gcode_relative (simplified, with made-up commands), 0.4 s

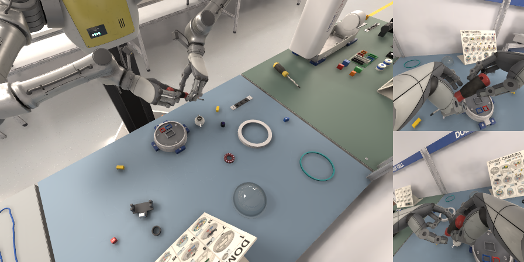R 513 69 205, 2 80 -60, 100 -2 2, 27, tips 15 28 134, 25 70 135, 7 72 135, -11 65 132. L 515 114 176, 0 -60 -80, -100 -1 0, 42, tips 14 -22 134, 26 -80 135, 7 -80 135, -11 -44 71. Base. Camera 1014 -154 705, -50 31 -81, 57 82 -4

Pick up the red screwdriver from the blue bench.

T1 G91 G1 X0.0 Y0.0 Z0.0 A0.0 B0.0 C0.0 S11.8
T2 G91 G1 X-1.3 Y33.9 Z28.6 A2.1 B0.1 C-0.2 S41.8
